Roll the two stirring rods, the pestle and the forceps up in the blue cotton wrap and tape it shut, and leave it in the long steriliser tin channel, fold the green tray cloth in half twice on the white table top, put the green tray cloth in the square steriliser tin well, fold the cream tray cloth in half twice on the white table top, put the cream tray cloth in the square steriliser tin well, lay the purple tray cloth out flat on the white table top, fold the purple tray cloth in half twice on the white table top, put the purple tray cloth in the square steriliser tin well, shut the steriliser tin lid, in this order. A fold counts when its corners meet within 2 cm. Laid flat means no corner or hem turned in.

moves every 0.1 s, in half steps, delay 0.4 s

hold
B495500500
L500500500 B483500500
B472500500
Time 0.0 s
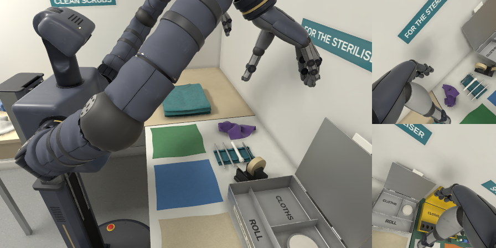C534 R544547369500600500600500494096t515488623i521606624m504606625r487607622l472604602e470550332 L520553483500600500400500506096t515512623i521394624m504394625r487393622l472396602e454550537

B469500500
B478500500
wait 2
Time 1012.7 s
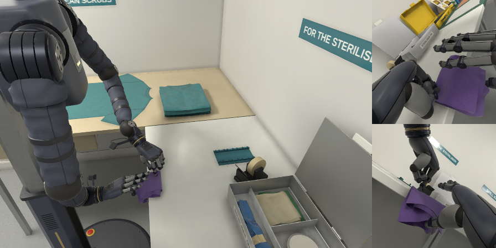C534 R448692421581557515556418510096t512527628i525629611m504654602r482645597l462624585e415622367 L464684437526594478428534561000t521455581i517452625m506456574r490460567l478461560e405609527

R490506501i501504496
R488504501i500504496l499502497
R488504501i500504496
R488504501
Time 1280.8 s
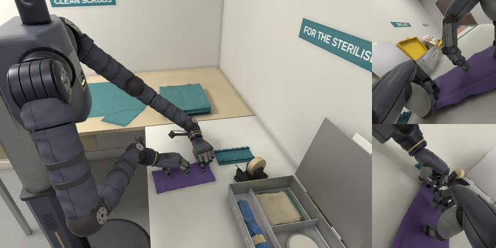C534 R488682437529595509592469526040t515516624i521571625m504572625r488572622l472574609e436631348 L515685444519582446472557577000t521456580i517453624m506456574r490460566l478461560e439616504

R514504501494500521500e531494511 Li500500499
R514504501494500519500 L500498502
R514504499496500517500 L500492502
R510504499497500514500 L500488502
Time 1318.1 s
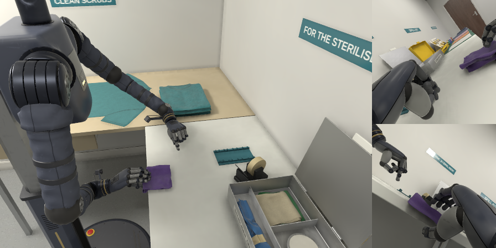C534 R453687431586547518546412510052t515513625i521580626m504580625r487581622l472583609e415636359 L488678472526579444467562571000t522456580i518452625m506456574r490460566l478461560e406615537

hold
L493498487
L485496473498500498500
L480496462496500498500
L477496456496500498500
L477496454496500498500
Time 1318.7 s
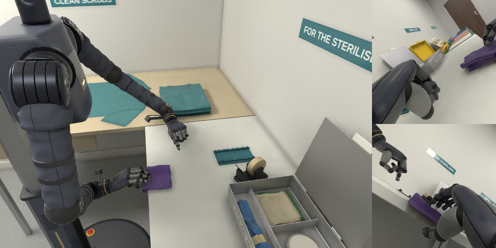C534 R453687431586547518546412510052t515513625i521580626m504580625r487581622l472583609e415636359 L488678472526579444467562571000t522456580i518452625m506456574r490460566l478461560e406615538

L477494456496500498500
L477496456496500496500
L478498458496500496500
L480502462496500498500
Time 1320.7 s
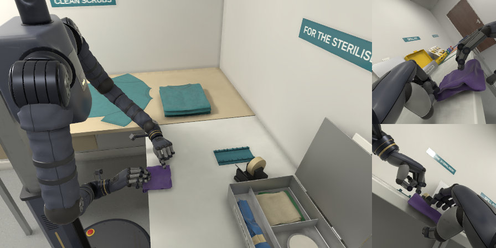C534 R453687431586547518546412510052t515513625i521580626m504580625r487581622l472583609e415636359 L473682446530572437470570565000t522456580i518452625m506456574r490460566l478461560e396625528

hold
hold
L500494502i500501500
L500488502
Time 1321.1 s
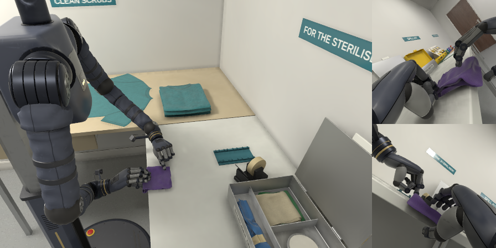C534 R453687431586547518546412510052t515513625i521580626m504580625r487581622l472583609e415636359 L473684446529572437470570565000t522456580i518451625m506456574r490460566l478461560e397625526

L500486502
L500484502
L503482506
L505482510
L508484519502500502500
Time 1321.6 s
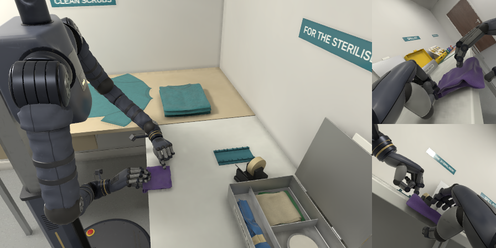C534 R453687431586547518546412510052t515513625i521580626m504580625r487581622l472583609e415636359 L473683447530572437469569565000t522456580i518452625m506456574r490460566l478461560e396625527

L513484527
L518484534504500502500
L520488536504500504500
L526494540506500503500
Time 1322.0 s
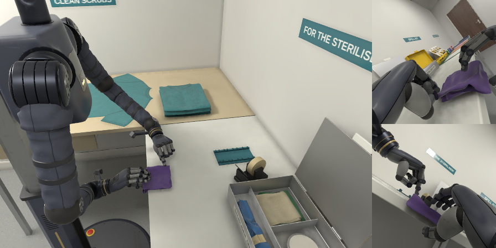C534 R453687431586547518546412510052t515513625i521580626m504580625r487581622l472583609e415636359 L474679448530572437470569565000t522456580i518452625m506456574r490460566l478461560e396623530

L531498543506500503500
L531500545506500503500
L531500545506500503500
L533500545506500503500
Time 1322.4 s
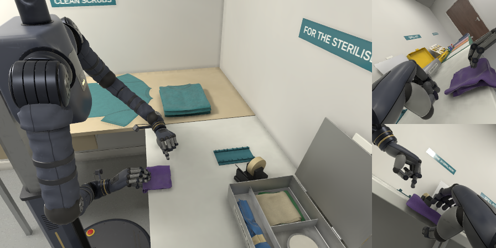C534 R453687431586547518546412510052t515513625i521580626m504580625r487581622l472583609e415636359 L477676455528574439468567567000t522456580i518452625m506456574r490460566l478461560e399619535

L531502543506502503500
L526502536506500501500
L519500526504500502500
L509500513
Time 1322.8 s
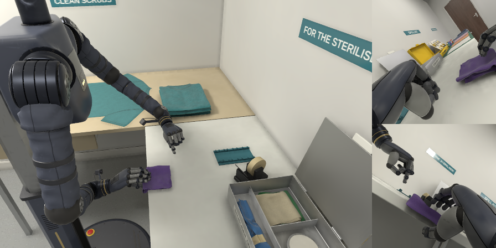C534 R453687431586547518546412510052t515513625i521580626m504580625r487581622l472583609e415636359 L484676465526578443466563570000t522456580i518452625m506456574r490460566l478461560e404616538

hold
L500500500
hold
hold
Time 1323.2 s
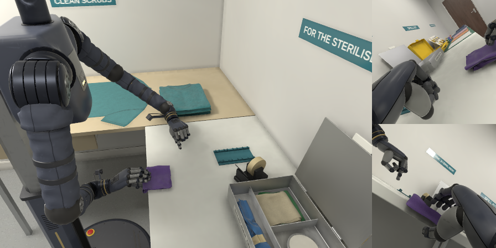C534 R453687431586547518546412510052t515513625i521580626m504580625r487581622l472583609e415636359 L490677473525581446466559573000t522456580i518452625m506456574r490460566l478461560e408613539

R504498500502500498500
R510496499501500494500
R512496501501500492500
R510496501501500494500
R506492499502500496500
R502486498
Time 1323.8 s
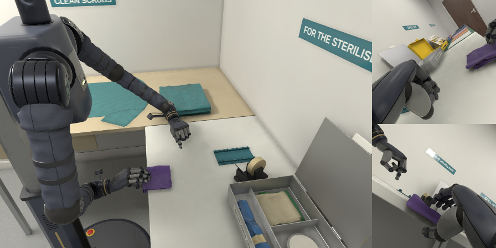C534 R454687431587546518545411509052t515513625i521580626m504580625r487581622l472583609e415636359 L490677473524581446466559573000t522456580i518452625m506456574r490460566l478461560e409613539

R500484498500500498500
R500488498500500498500
R500492498
hold
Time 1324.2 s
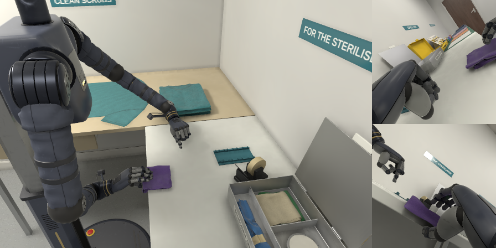C534 R456686431589542519541409508052t515513625i521580626m504580625r487581622l472583609e416636360 L490677473524581446466559573000t522456580i518452625m506456574r490460566l478461560e409613539

R500500500
hold
Rt500505500i500496500m500495500r500496500l500497500
Rt500506500i500495500r500495500l500496500
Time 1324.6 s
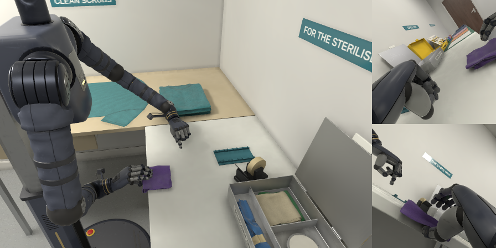C534 R456683430589541519540409508052t515513625i521580626m504580625r487581622l472583609e417636358 L490677473524581446466559573000t522456580i518452625m506456574r490460566l478461560e409613539

Ri500495500m500495500r500495500l500496500
Rt500505500i500495500m500495500r500495500l500496500
Rt500504500i500494500m500495500r500495500l500496500
Rt500504500i500494500m500495500r500495500l500496500
Rt500505500i500494500m500495500r500495500l500496500
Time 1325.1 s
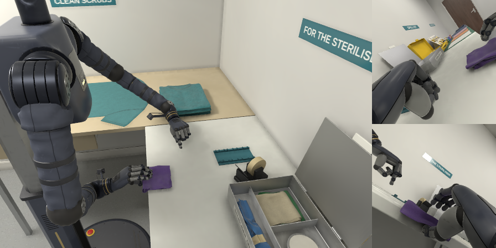C534 R456683430589541519540409508046t515516625i521577626m504577625r487578622l472580609e417636358 L490677473524581446466559573000t522456580i518452625m506456574r490460566l478461560e409613539

Rt500505500i500494500m500495500r500495500l500495500
Rt500506500i500494500m500495500r500495500l500495500
Rt500507500i500494500m500495500r500495500l500495500
Rt500507500i500494500m500495500r500495500l501495500
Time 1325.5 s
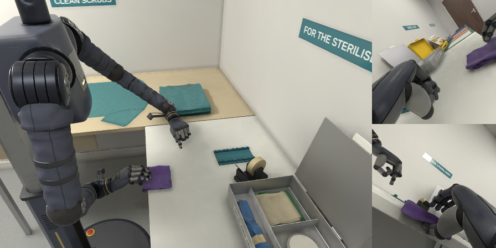C534 R456683430589541519540409508035t515521625i521570626m504571625r487572622l472575609e417636358 L490677473524581446466559573000t522456580i518452625m506456574r490460566l478461560e409613539

Rt500509499i500494500m500494500r500495500l501494500
Rt500510499i500494500m500494500r500495500l500494500
Rt500510499i500494500m500494500r500495500l500495500
Rt500510499i500493500m500494500r500495500l500495500
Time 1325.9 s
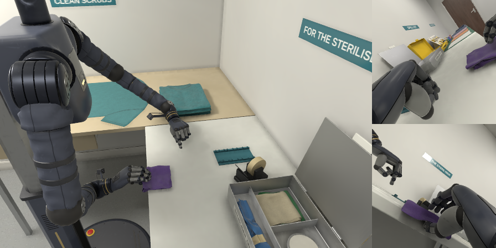C534 R456683430589541519540409508026t515523625i521563626m504565626r487566622l472570609e417636358 L490677473524581446466559573000t522456580i518452625m506456574r490460566l478461560e409613539

Rt500511499i500493500m500494500r500495500l500494500
Rt500512498i500493498m500494499r500495500l500494500
Rt500513498m500494499r500495500l500494500
Rt500513498m500494499r500495500l500494500
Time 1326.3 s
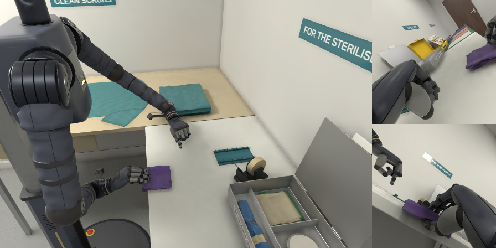C534 R455683430589541519541409509015t515527626i521556626m504558626r487559622l472563609e416636358 L490677473524581446466559573000t522456580i518452625m506456574r490460566l478461560e409613539

Rt501513498m500496500r500494500l500494500
Rt501513498
Rt501514498
Rt501513497i499500500
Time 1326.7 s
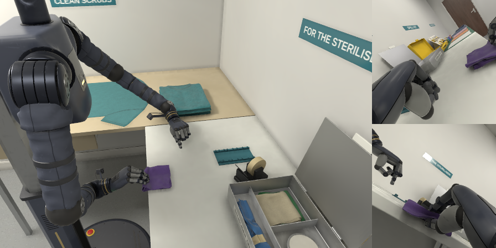C534 R455683430589542519541409509005t514530626i522548625m504550625r487553622l472556610e416636358 L490677473524581446466559573000t522456580i518452625m506456574r490460566l478461560e409613539

Rt501517495i499497499m500496498
Rt502519494i499495498
Ri499494498m501496498
hold
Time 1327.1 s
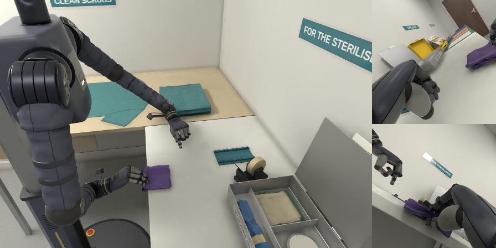C534 R455683430589542519541409509002t514532627i522549625m504548626r487548622l472550610e416636358 L490677473525581446466559573000t522456580i518452625m506456574r490460566l478461560e409613539

R508500501500500500500
R508500501500500502500
R508500501498500504500
R508500501498500504500
R506500501498500504500
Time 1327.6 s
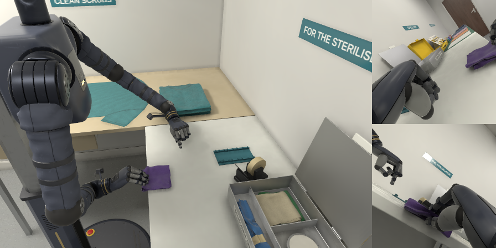C534 R455683430589542519541409509001t514533626i521550625m504548626r487547622l472550610e416636358 L490677473525581446466559573000t522456580i518452625m506456574r490460566l478461560e409613539

R506502499498500504500
R506502499500500504500
R504502500500500504500
R504502500499500506500
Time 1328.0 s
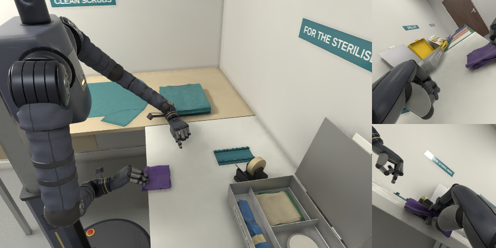C534 R455683430587545518544411509001t514533626i521550625m504548626r487547622l472550610e416636357 L490677473524581446466559573000t522456580i518452625m506456574r490460566l478461560e409613539

R504502500499500506500
R502502500498500504500
R502502500498500504500
R502502500499500506500t501516496i500495498
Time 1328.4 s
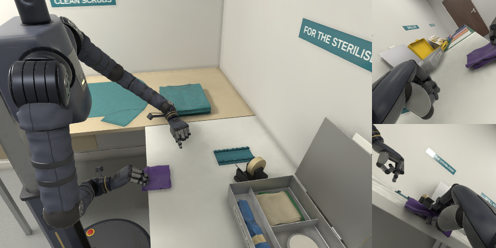C534 R455683430586548518547412510001t515534626i521550626m504549626r487547622l472550610e416635356 L490677473524581446466559573000t522456580i518452625m506456574r490460566l478461560e409613539

R500502500499500506500i500494498
R500502500499500506500
R500502500499500506500t501516495
R500502500499500506500
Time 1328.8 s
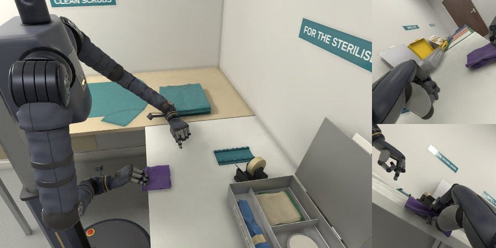C534 R455683430584552518551415511001t515534626i521551626m504549626r487547622l472550610e416635354 L490677473524581446466559573000t522456580i518452625m506456574r490460566l478461560e409613539

R500502500498500504500
R500502500498500504500
R500502500499500506500
R500502498499500506500
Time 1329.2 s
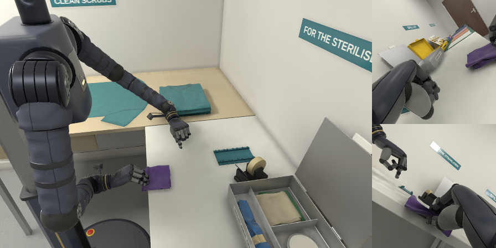C534 R455684430581556517555417512001t515535626i522551626m504550626r487547622l472550610e416635353 L490677473524581446466559573000t522456580i518452625m506456574r490460566l478461560e409613539

R500502498499500506500
R498502500499500506500
R498502500499500506500
R500502500501500506500
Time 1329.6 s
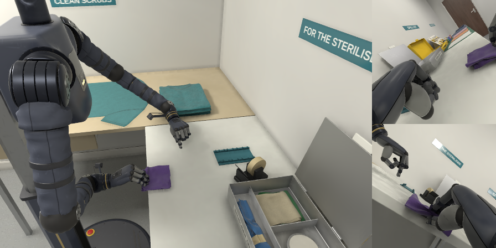C534 R455684430579559516558419512001t515534626i522551626m504550627r487548622l472550610e416634352 L490677473524581446466559573000t522456580i518452625m506456574r490460566l478461560e409613539

R500502500501500506500
hold
hold
hold
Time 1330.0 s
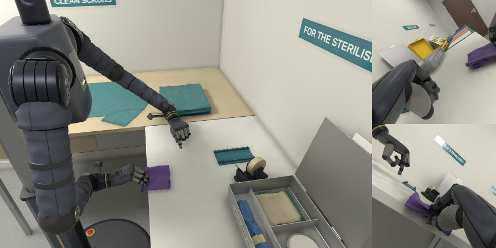C534 R455684430576563516561422513001t515534626i522551626m504550627r487548622l472550610e416634351 L490677473524581446466559573000t522456580i518452625m506456574r490460566l478461560e409613539

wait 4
R500498500498500504500
R502494500497500506500
R504490500499500506500
R504490502499500506500
R504488502499500508500
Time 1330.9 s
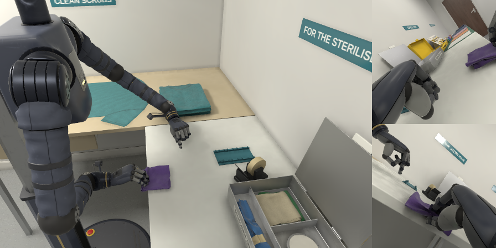C534 R455684430575564516563423513001t515534626i522551626m504550627r487548622l472550610e416634350 L490677473524581446466559573000t522456580i518452625m506456574r490460566l478461560e409613539

R504488502499500508500
R504488500499500506500e511496491
R504488500499500506500
R506488501499500506500
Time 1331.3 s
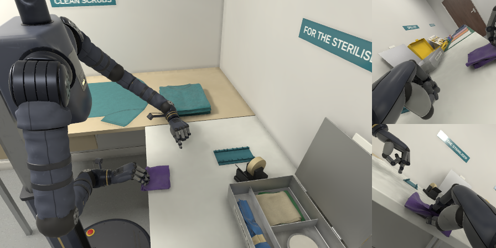C534 R455683430572568515566426514001t515535626i522551626m504550627r487548622l472550610e416633348 L490677473524581446466559573000t522456580i518452625m506456574r490460566l478461560e409613539

R504490502499500508500
R504490502499500506500
R504490500499500506500
R504488500499500506500
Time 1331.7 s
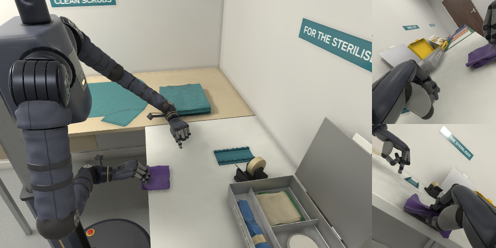C534 R456680430568572514570431515001t515535626i522551626m504550627r487548622l472550610e418632346 L490677473524581446466559573000t522456580i518452625m506456574r490460566l478461560e409613539

R504488502499500508500
R504488502499500508500
R506488501499500506500
R508488499499500508500
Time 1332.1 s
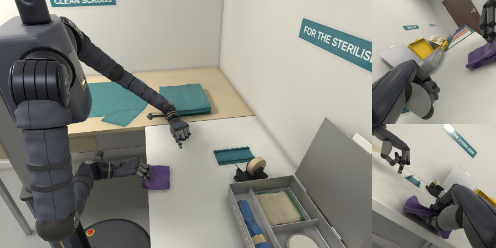C534 R457678431564576513574435516001t515535626i522551626m504550627r487548622l472550610e418632344 L490677473524581446466559573000t522456580i518452625m506456574r490460566l478461560e409613539

R508486499497500508500
R508486501497500508500
R510486501499500510500
R510484501499500510500
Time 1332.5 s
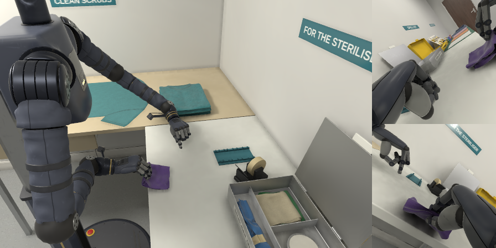C534 R458676431560579513578439516001t515535626i522551626m504550627r487548622l472550610e419631343 L490677473524581446466559573000t522456580i518452625m506456574r490460566l478461560e409613539

R510484501497500508500
R510486499497500508500
R510486499499500510500
R512484501499500510500
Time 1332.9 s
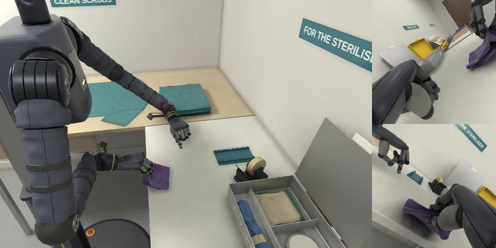C534 R460673431554584511582445517001t515535626i522551626m504550627r487547622l472550610e420630341 L490677473524581446466559573000t522456580i518452625m506456574r490460566l478461560e409613539

R510484501497500510500
R510486499497500510500
R510486501497500508500
R510484501499500508500
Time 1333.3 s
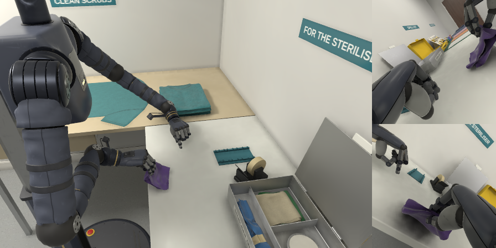C534 R462670431547588510586452518001t515535626i522551626m504550627r487547622l472550610e421630341 L490677473524581446466559573000t522456580i518452625m506456574r490460566l478461560e409613539

R510484501499500510500
R512484501497500510500
R512486501497500510500
R512486499497500510500
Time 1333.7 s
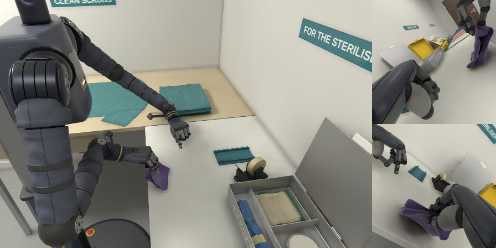C534 R464667431541591508589459519001t515535626i522551626m504550627r487547622l472550610e423630341 L490677473524581446466559573000t522456580i518452625m506456574r490460566l478461560e409613539

R514482499497500510500
R516482498499502510500e521502506
R516482498499502510500
R516482498497500512500
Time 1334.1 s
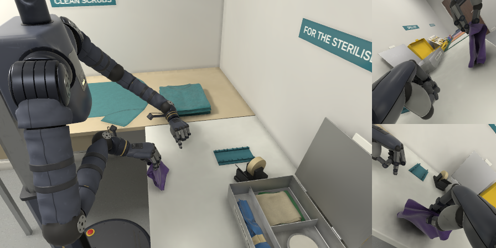C534 R466664431533594507592466519001t515535626i522551626m504550627r487547622l472550610e425630341 L490677473524581446466559573000t522456580i518452625m506456574r490460566l478461560e409613539

R516482498497500512500
R516482498497500510500
R518482496497502510500
R518482496497502512500
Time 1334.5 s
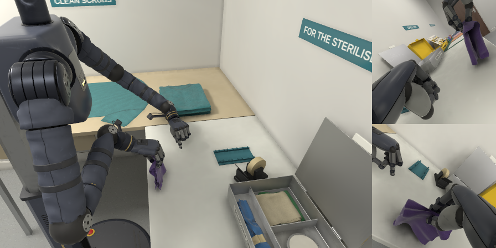C534 R469660430526596505595474519001t515535626i522551626m504550627r487547622l472550610e428630342 L490677473524581446466559573000t522456580i518452625m506456574r490460566l478461560e409613539

R516482498497500512500
R516484498497500510500
R512488499499500508500
R506492499
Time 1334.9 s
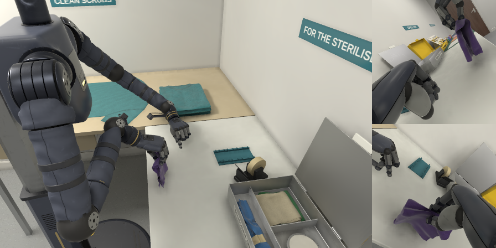C534 R472656430517598503597483519001t515535626i522551626m504550627r487547622l472550610e432631344 L490677473524581446466559573000t522456580i518452625m506456574r490460566l478461560e409613539

hold
hold
hold
R500500500
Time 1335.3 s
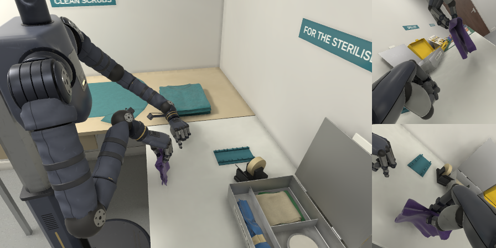C534 R475653429509600502598491519000t515535626i522551626m504550627r487547622l472550610e435631347 L490677473524581446466559573000t522456580i518452625m506456574r490460566l478461560e409613539

hold
hold
hold
hold
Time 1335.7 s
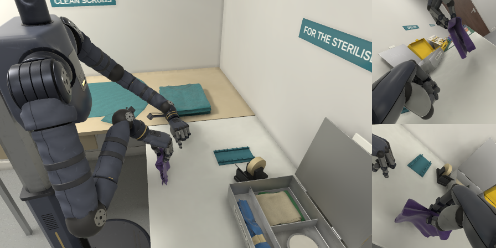C534 R475652429509600502598491519000t515535626i522551626m504550627r487547622l472550610e436631347 L490677473524581446466559573000t522456580i518452625m506456574r490460566l478461560e409613539

hold
hold
hold
hold
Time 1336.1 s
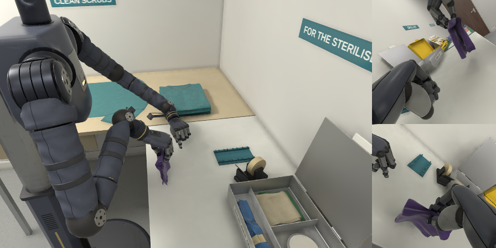C534 R475652429509600502598491519000t515535626i522551626m504550627r487547622l472550610e436631347 L490677473524581446466559573000t522456580i518452625m506456574r490460566l478461560e409613539

R511496491 L500498504502498500500
R524492481 L501498508502496500500
R534486476 L501496512502494502500
R541484472 L503496514504494502500
R543484467 L504496516504494502500
R543484467e525476469 L502494518504494502500
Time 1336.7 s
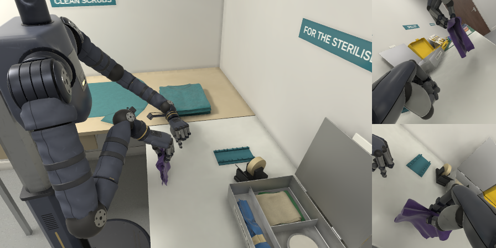C534 R477652428509600502598491519000t515535626i522551626m504550627r487547622l472550610e436630346 L490676474525581447465559573000t522456580i518452625m506456574r490460566l478461560e408613539

R543484467e527474471 L502494518504494502500
R545484467e521476472 L502496516504494502500
R543484469e519476474 L504496516502492504500
R543484469 L504496516502492504500
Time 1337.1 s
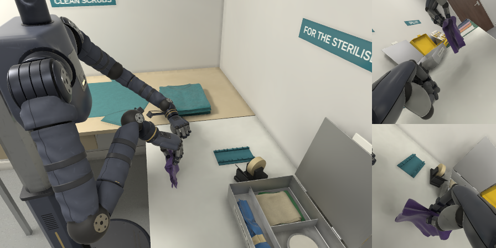C534 R486649421508600502598491519001t515535626i522551626m504550627r487547622l472550610e440627341 L491676478526583450461556573000t522456580i518452625m506456574r490460566l478461560e407611541

R545486467500502500500 L504496516504494502500
R545486469 L504494518504494502500
R545488469 L504494518504492502500
R545490469 L504496518502492502500
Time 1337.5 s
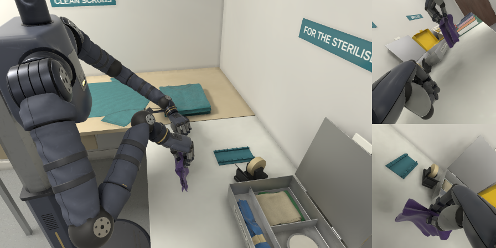C534 R495645414508600502598491519001t515535626i522551626m504550627r487547622l472550610e445621334 L492675481527585454456553572000t522456580i518452625m506456574r490460566l478461560e406609544

R545490469 L506496517502494502500
R545490471 L508496517504494502500
R547492471500502500500 L508496515504492504500
R547492471 L506494516502492504500
